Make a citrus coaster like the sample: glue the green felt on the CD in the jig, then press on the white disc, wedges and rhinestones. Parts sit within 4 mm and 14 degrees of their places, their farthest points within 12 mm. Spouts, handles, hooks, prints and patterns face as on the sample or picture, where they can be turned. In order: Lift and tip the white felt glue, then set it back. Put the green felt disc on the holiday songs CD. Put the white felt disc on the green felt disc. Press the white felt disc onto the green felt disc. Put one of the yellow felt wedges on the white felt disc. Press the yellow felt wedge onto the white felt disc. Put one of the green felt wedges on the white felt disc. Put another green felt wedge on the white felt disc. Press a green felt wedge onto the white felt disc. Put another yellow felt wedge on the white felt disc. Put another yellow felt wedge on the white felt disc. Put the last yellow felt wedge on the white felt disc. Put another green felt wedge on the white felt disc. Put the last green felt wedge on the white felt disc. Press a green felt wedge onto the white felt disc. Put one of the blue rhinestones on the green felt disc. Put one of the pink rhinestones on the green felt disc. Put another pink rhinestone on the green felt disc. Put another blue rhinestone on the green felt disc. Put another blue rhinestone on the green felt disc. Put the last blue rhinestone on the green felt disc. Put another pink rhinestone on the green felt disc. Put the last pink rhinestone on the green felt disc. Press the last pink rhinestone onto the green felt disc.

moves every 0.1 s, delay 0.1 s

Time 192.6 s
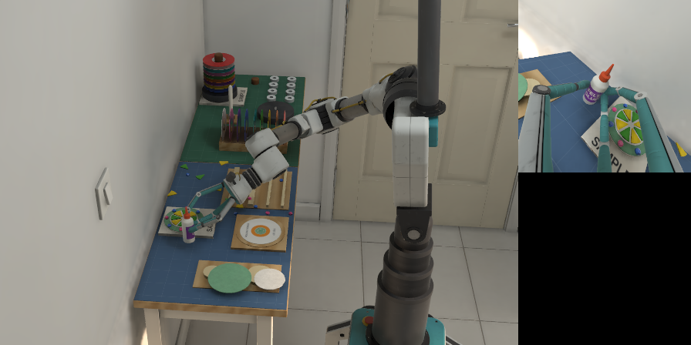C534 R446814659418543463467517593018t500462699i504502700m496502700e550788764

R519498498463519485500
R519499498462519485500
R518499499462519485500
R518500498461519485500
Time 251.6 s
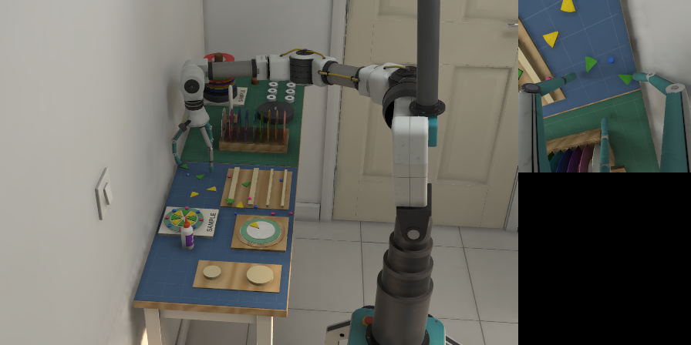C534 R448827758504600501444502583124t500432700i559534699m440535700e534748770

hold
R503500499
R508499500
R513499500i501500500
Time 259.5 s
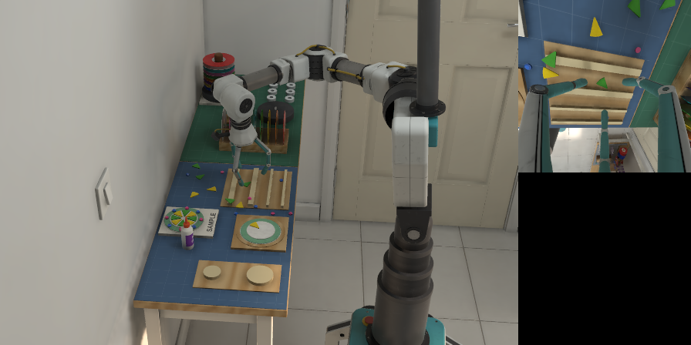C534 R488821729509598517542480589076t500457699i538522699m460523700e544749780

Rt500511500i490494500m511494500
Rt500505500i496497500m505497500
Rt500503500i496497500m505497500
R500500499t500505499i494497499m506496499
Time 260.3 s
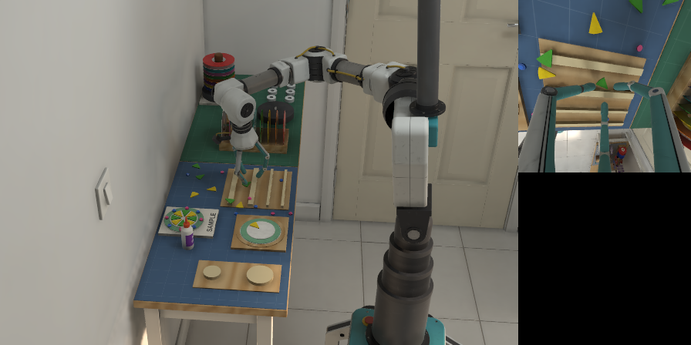C534 R488824730509598519542479588043t500472699i524514699m476514699e544750779

R501506501
R501502501
R502500504
R502499510
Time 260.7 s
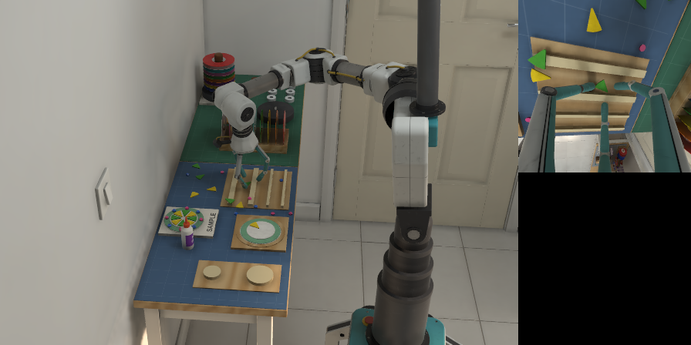C534 R488827731509598518542479588044t500471699i524514699m476514699e545751780

R502499514
R501498516
R501498516
R501498517
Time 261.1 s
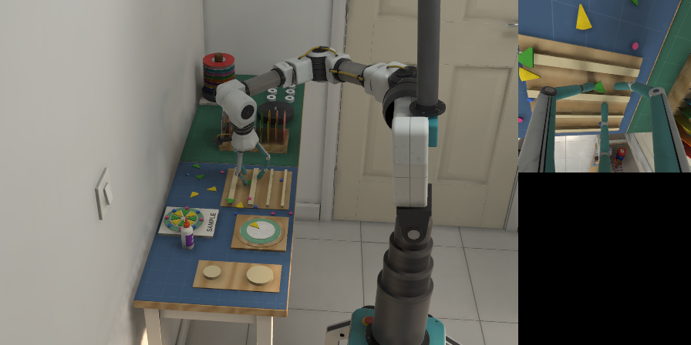C534 R489827735509598518542479588044t500471699i524514699m476514699e548750782

R501499517
R501499517
R502499516
R502499516
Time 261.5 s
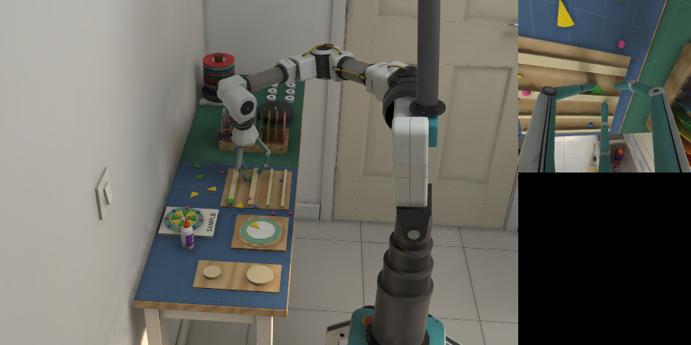C534 R489827742509598518542479588044t500471699i524514699m476514699e552750784

R502498517
R502498517
R502498516
R502499516
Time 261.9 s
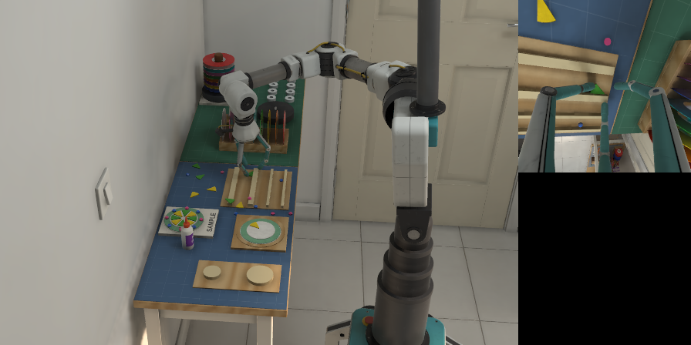C534 R490827748509598518542479588044t500471699i524514699m476514699e555749787

R502499516
R502499515
R502499512
R502499509
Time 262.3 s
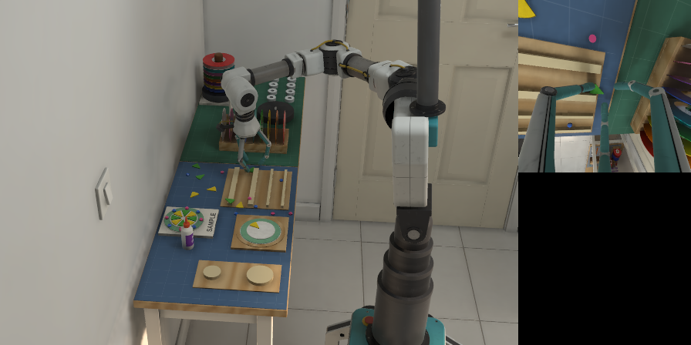C534 R490827755509598518542479588044t500471699i524514699m476514699e559748789

R502499508501500500500
R502500508t500501500
R501501507
R501502507
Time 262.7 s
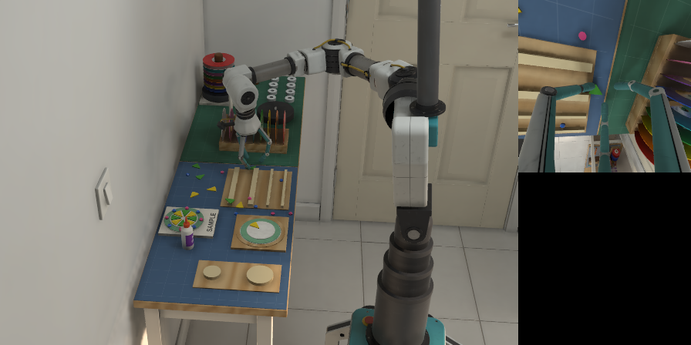C534 R491827758509598519542479588044t500471699i524514699m476514699e561748790

R501501507
R501499506
R501498504t500499500
R501496501
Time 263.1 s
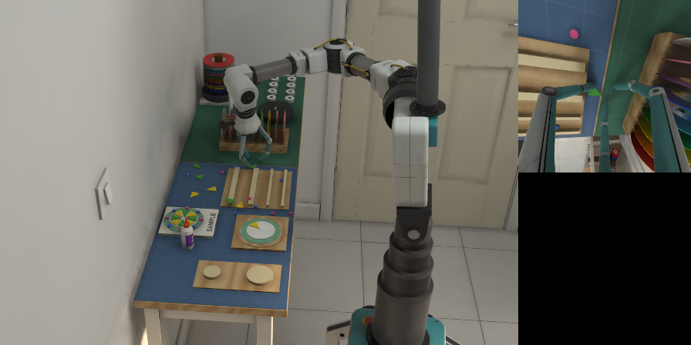C534 R491828761509598519542479588043t500472699i524514699m476514699e562748790

R500491498
R500487496
R499485496
R500487497
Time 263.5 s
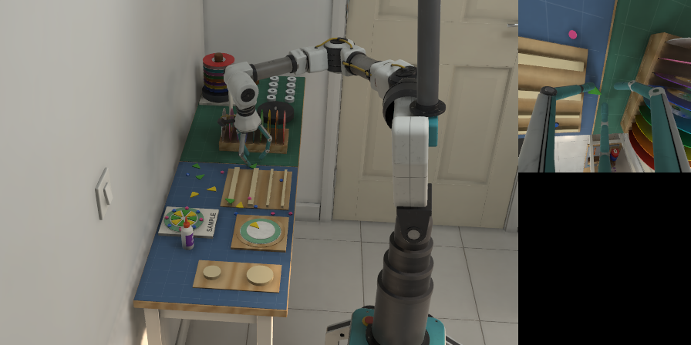C534 R491826761509598519542479588044t500471699i524514699m476514699e562747790

hold
R500496498
hold
hold
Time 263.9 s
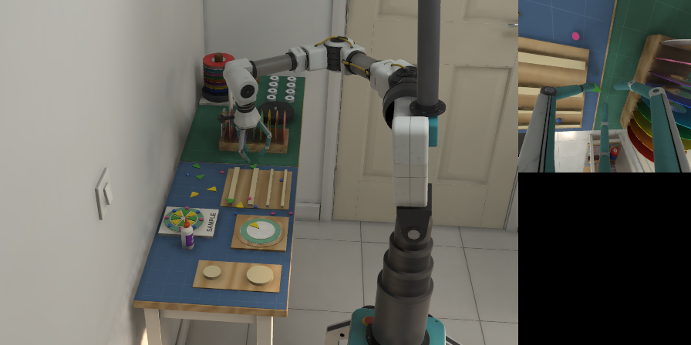C534 R490823761509598519542479588044t500471699i524514699m476514699e562746790

hold
R503493495499502501500t500497500i503502500m497502500
R506489488499505502500t500492500i508504500m492504500e503495502
R512489475497510503500t500487500i512507500m488507500
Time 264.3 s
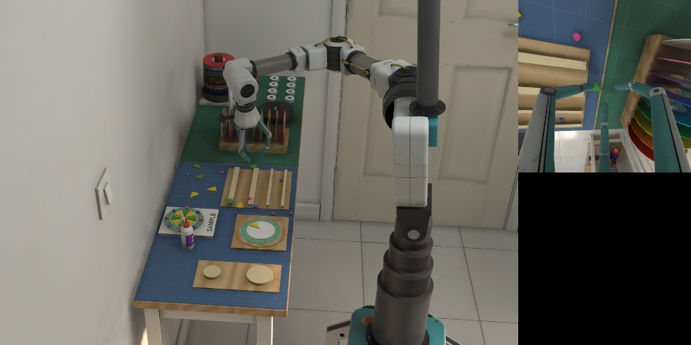C534 R491822760509598518544480588048t500469699i526515699m474515699e562746790

R519494463495516504500t500484500i514508500m486508500
R523498456493519505500t500483500i515509500m485509500
R525499455493521505500t500483500i515509500m485509500
R525498454493521505500t500483500i515509500m485509500
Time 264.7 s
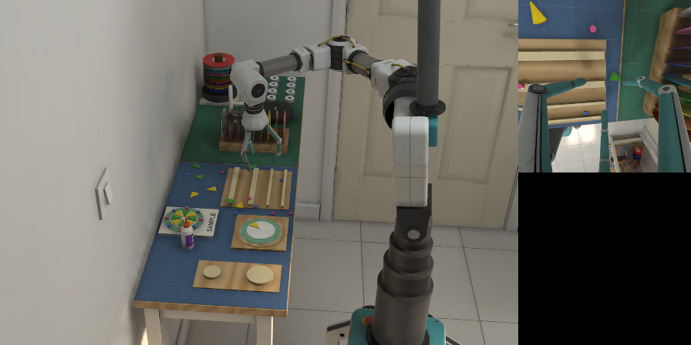C534 R497820747506599511561488578088t500449700i544525700m456525699e564746791

R525498454492521504500t500483500i515509500m485509500
R524498454492521504500i511506500m489506500
R524499455492521503500t500494500
R523499456492520502500
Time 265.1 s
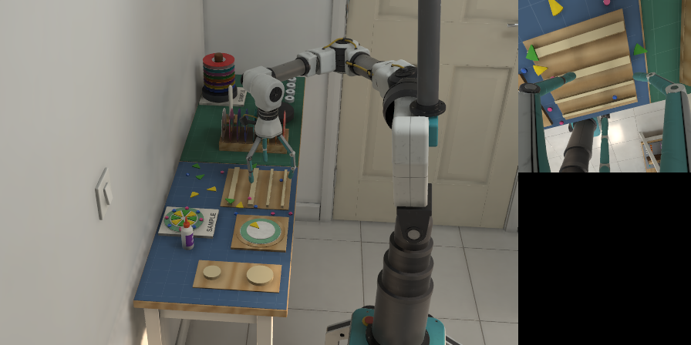C534 R505820729501600501580498560128t500430700i561535700m439535700e566748792

R521499460492517501500
R516502470494513501500
R510506481496508500500e502502500
R505506491
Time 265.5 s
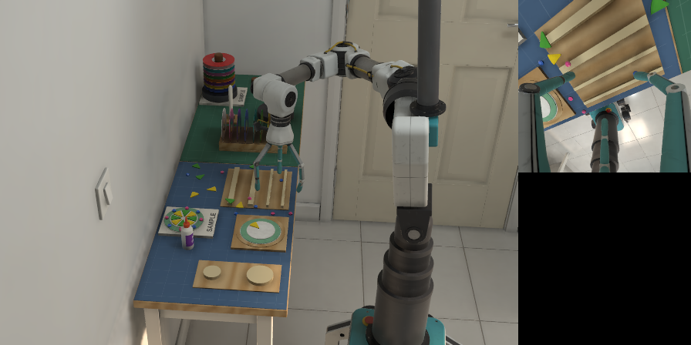C534 R512820716499600492590504542129t500429700i561535700m439535700e566751791

hold
R501499499500500500500
hold
hold
R500506498
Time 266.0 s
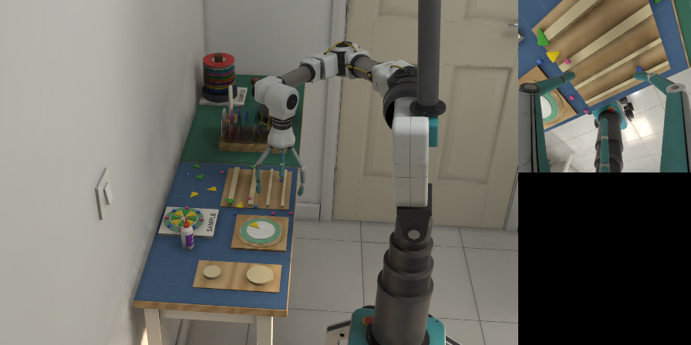C534 R512821714499600491591505541129t500429700i561535700m439535700e566751791

R500513498
R500516498501499500500
R500512498
R500506498
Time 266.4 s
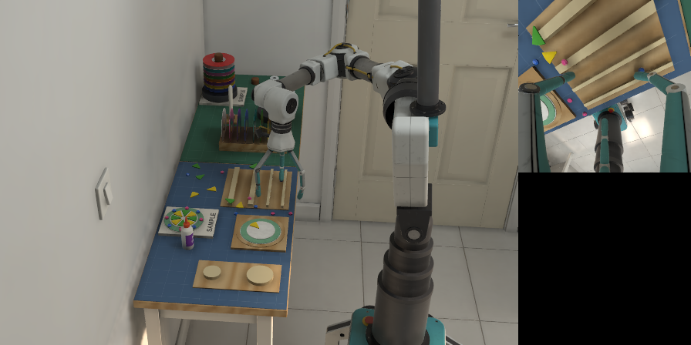C534 R512825714499600491591504541129t500429700i561535700m439535700e566752791

R501502499
R501500504
R502500509
R502499514
